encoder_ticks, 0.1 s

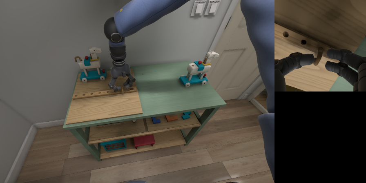R joints 119 8 -123 109 -54 19 -111, 667 78 58, -1 0 -100, 49 -87 0, 24, tips 0 -24 159, 15 22 160, -15 22 160. Torso joints 533. Camera 136 -4 589, 68 -1 -73, -2 -100 0
3406,2142,649,3288,1428,2263,780,24,0,-24,159,15,22,160,-15,22,160,533

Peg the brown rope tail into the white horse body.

3393,2139,644,3287,1432,2248,781,23,0,-23,158,15,22,161,-15,22,160,534
